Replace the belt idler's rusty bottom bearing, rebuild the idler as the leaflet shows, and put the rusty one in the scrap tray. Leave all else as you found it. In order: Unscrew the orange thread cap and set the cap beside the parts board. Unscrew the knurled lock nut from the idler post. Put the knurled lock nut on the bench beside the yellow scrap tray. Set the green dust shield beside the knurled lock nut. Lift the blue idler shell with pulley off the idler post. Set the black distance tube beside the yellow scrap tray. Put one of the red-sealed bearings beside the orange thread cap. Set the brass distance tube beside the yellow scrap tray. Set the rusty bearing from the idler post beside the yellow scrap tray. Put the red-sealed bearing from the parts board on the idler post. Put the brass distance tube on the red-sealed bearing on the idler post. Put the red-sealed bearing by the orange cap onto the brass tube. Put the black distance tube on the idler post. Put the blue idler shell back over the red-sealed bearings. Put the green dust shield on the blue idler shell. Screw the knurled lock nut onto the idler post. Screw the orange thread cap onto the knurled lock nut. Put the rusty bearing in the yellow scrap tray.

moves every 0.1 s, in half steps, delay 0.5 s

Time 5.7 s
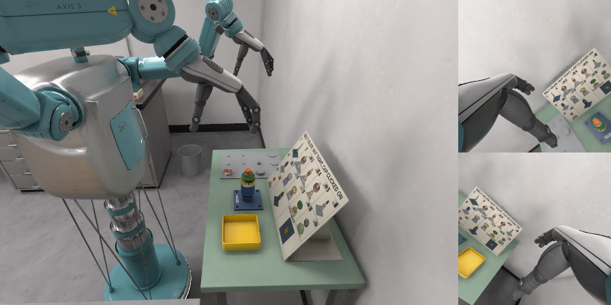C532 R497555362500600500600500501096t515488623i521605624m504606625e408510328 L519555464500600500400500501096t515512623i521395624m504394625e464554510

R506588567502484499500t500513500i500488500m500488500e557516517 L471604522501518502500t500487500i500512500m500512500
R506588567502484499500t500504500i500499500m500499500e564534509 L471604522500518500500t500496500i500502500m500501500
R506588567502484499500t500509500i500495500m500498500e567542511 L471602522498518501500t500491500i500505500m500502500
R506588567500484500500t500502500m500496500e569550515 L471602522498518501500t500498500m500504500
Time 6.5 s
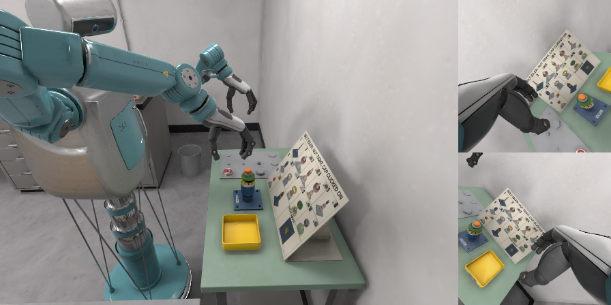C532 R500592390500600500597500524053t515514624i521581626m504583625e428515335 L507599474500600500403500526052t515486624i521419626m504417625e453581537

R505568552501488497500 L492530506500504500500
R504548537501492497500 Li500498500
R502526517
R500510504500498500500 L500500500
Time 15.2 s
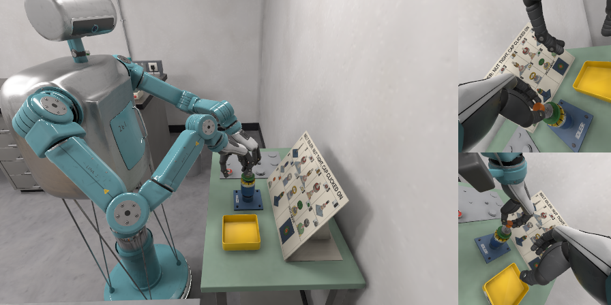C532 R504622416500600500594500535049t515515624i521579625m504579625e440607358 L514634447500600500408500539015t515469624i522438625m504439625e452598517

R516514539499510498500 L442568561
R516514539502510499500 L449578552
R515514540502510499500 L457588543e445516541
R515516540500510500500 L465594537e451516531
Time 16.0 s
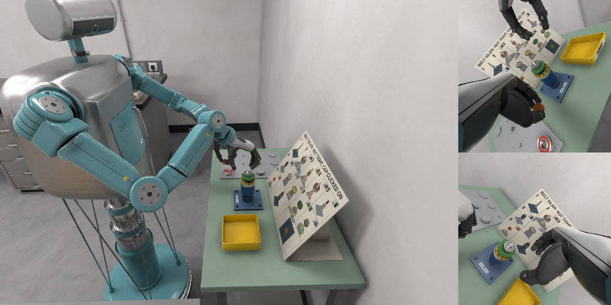C532 R511628433500600500598500521049t515515624i521579625m504579625e445608375 L491652472500600500408500539015t515469624i522439625m503438625e430607545

R509546525 L498548501
R507558517502502499500 L500532500
R503556505 L499518498
R501540502
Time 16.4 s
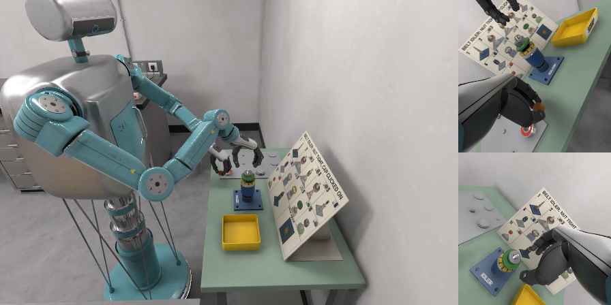C532 R515632441500600499599500513049t515515624i521579625m504579625e447607384 L486672477500600500408500539015t515469624i522439625m503438625e423611546

R500522500 Lm501509496
R500508500
hold
hold
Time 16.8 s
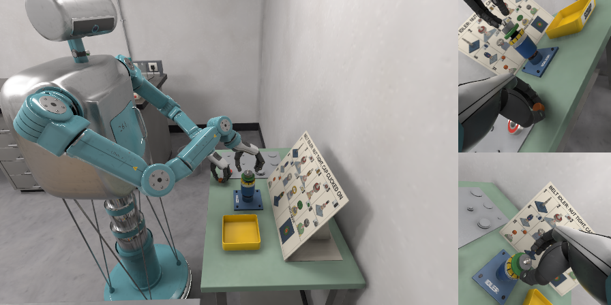C532 R516643445500600500599500510049t515515624i521579625m504579625e445609388 L486679477500600500408500539015t515469624i522439625m503438625e421614544

R500500500
hold
hold
R498500501t500506500i500494500m500495500
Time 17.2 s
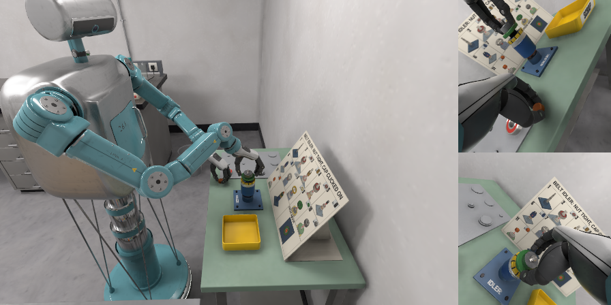C532 R516646445500600500599500510049t515515624i521579625m504579625e444610388 L486679477500600500408500539015t515469624i522439625m504438625e421614544

Rt500511500i500489500m500489500
R498500501t500512500i500488500m500488500
Rt500511500i500488500m500488500
R498500501i500501500m500496500
Rt501514496i499489497m500496498
Rt503529489i499479492m500491495
Rt505540481i499470488m501485493
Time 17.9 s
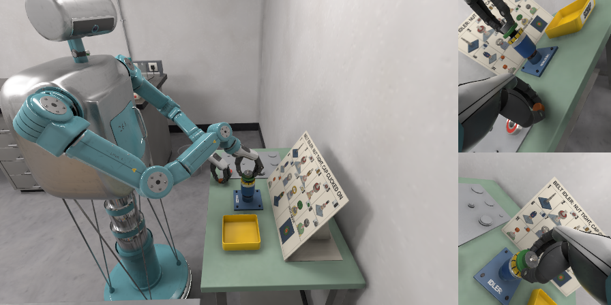C532 R516646445500600500599500510031t515524625i521571626m504569626e444610388 L486679477500600500408500539015t515469624i522439625m504438625e421614544

hold
Rt505540481i498469488m501484494
hold
R499500503500498500500 Lt504477492
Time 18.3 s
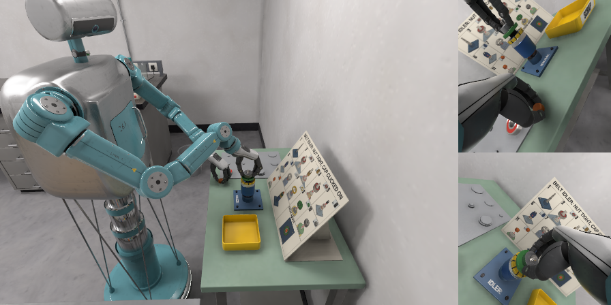C532 R516646445500600500599500510029t515526624i521570626m504569625e444610388 L486679477500600500408500539015t515469624i522439625m504438625e421614544

R498500501500486500500
R498500501500474500500
R499500503500468500500
R499500503500464500500
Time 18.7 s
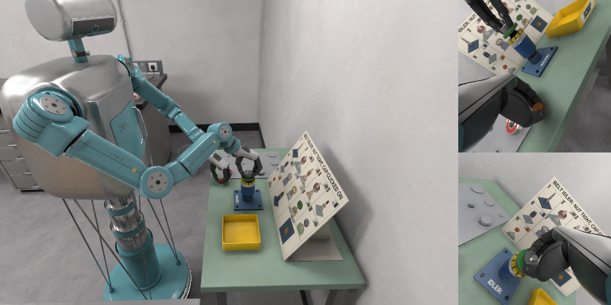C532 R516646445500600500599500510027t516527624i524569626m504568625e444610388 L486679477500600500408500539015t515469624i522439625m504438625e421614544

R499500503501464502500
R497500504501464502500 Lt501483495i498512496m501506498
R497500504500464500500t497539482m501488495 Lt501484495i498511496
R496500505500464500500
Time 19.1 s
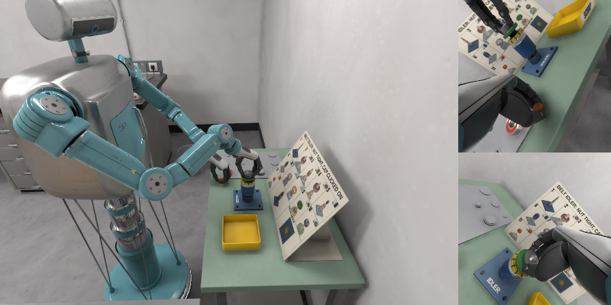C532 R516646445501600500597500524026t519527624i524569626m504567625e444610385 L486679477500600500408500539015t516469624i522439625m504439625e421614544

R496500505500464500500t495539481
R496500505501464502500
R497500504501464502500
R498500501500464500500t499539482m502486494
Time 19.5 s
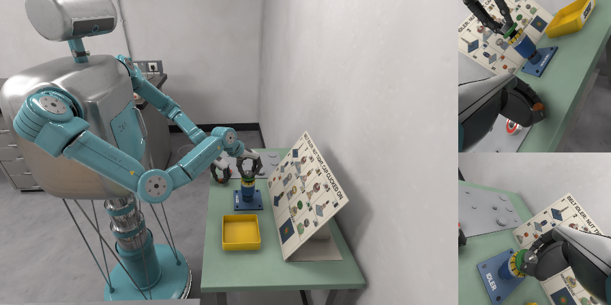C532 R516646444500600500588500547026t523527624i523570626m503565625e446608381 L486679477500600500408500539016t516470624i521439625m504439625e421614544

R500500500500466500500
R502500499500470500500t507540482m501484494
R502500499500482500500 Lt500483494
hold
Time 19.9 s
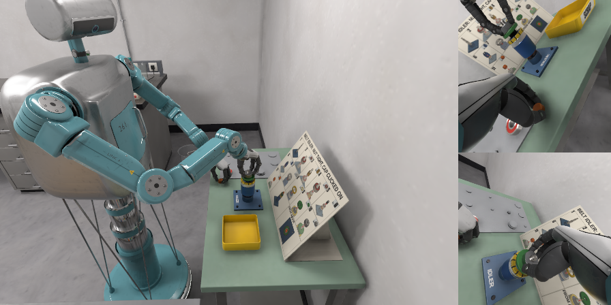C532 R516646445500600500574500567026t514526624i524568626m503568625e447606378 L486679477500600500408500539016t516470624i520439625m504439625e421614544

Rt509540482
hold
Rt507531488i496478492m501487495 Lt500487496i500509497m500505498
Rt502511498i498492498m500496499 Lt500495499i500503499m500502499
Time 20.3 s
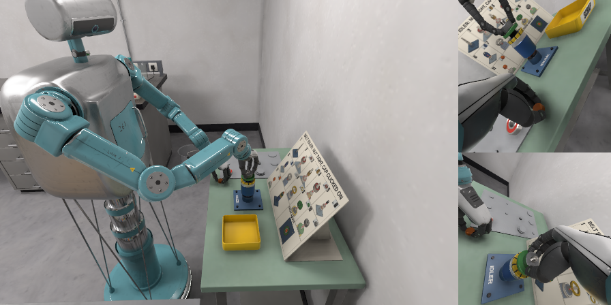C532 R516646445500600500559500581026t510526623i525567625m504568625e449603378 L486679477500600500408500539016t516470624i520439625m504439625e421614544

Rt500499500i500501500m500501500 Lt500501500i500499500m500499500
Lt500501500i500498500
Rt500499500i500502500m500502500 Lt500502500i500498500m500498500
Rt500499500i500502500m500502500 Lt500502500i500498500m500498500
Rt500494500i500505500m500506500 Lt500505500i499494500m500493500
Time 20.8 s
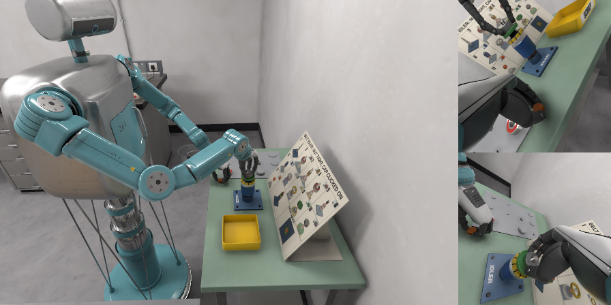C532 R516646445500600500559500581027t511526624i525567625m504568625e449603378 L486679477500600500408500539016t515470624i521439625m504439625e421614544

R500500500500498500500t503493500i499508500m500507500 Lt500508500i500491500m500490500
Rt503495500i497506499m500504500 Lt500506500m500492500
Rt503499501i497502500m500501500
Rt502501500m500499500
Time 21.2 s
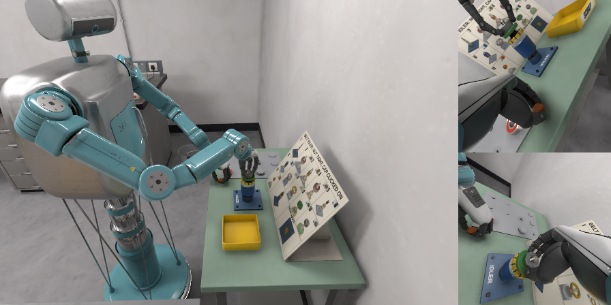C532 R516646445500600500559500581032t511523624i525570626m504571625e449603378 L486679477500600500408500539021t515473624i521436625m504436625e421614544

Ri499499500
R501500502500502500500i499499500 L500496500
R506500508500512500500 L500476500
R519500515500522500500 L503450501
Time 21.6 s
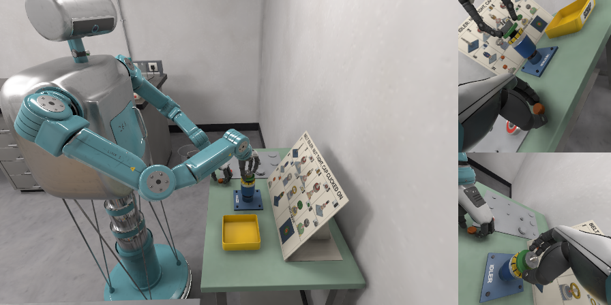C532 R516646445500600500558500581044t513517624i523577625m504577625e449603378 L486679477500600500408500539037t515479624i521428625m504427625e421614544

R547500516500526500500 L505424502
R565498503500526500500 L508404502e524466523
R531498472500528500500t500510500 L518398504e532460521
R474500443499528498500t502513500 L529400507
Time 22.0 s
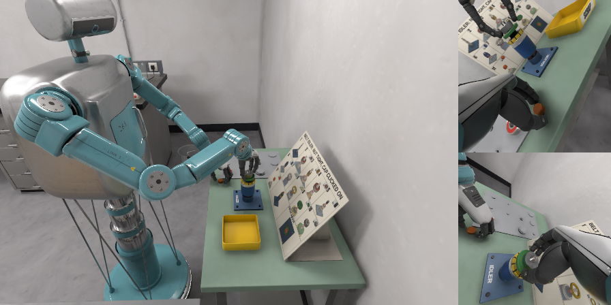C532 R517646445500600500561500579042t515518624i521576625m504576625e449603379 L486677477500600500408500539038t515480624i521427625m504427625e421613544

R434500431499526498500 L536400508
R424498452500522500500t500501500 L541406510
R456502512500514500500t500498500 L540428510
R487502564e508500541 L532450510
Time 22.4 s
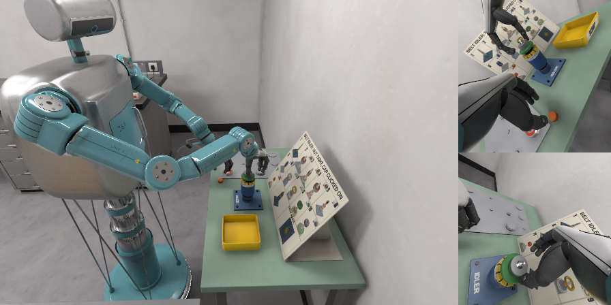C532 R525645445499600500575501566046t514515624i521576626m504576625e452600383 L488659478500600500408500539038t515480624i521427625m504427625e426607549

R462502577 L517474507
R428500568i503499500 L505490504
R459504554i503489499
R524506544m503482498
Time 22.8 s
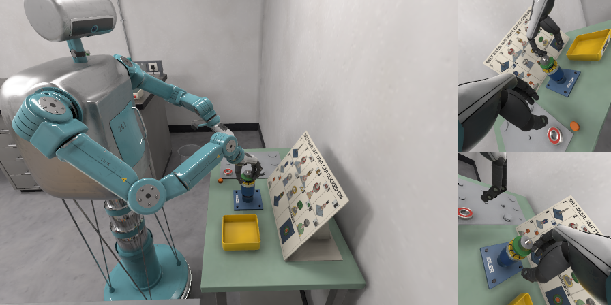C532 R513645436501600499585500552040t515520624i519574625m504576625e443609372 L496640479500600500408500539038t515480624i521427625m504427625e433599550

R579500537i501499500m501489498
R585500527m500498499
R543498486m500501500
R504498448m500503501
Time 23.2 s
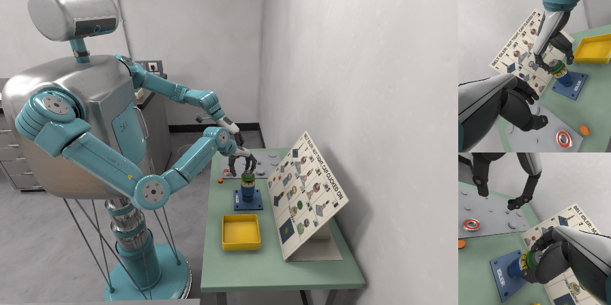C532 R507645449501600500585500553045t515519624i521576625m504582626e443611379 L498636480500600500408500539038t515480624i521427625m504427625e435598549

R523500442t496499500 L498500496
R557502458t491499500
R533502455t489505500
R480500445t489518500
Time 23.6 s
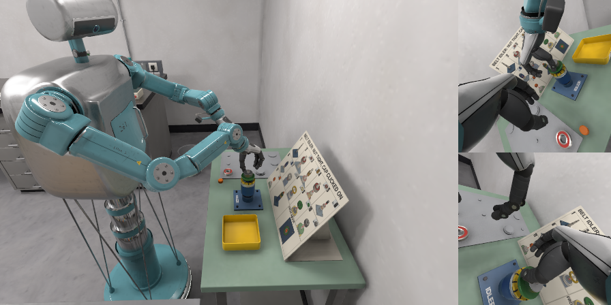C532 R520645453499600500585501553040t519519624i522575625m504574625e449604388 L499636480500600500408500539038t515480624i521427625m504427625e435598549

R434500445t497510499
R425498458500500500500t500503500
R457500514t502500500
R488502566t502498500e510496540
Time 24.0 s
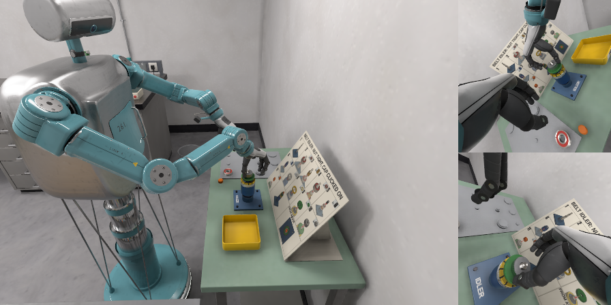C532 R525645443500600500585500553049t515511625i522575625m504575625e450603383 L498636480500600500408500539038t515480624i521427625m504427625e435598549

R462502577
R428500568t501499500i504500500
R459504554i502491500
R524506544i500496500m501482498
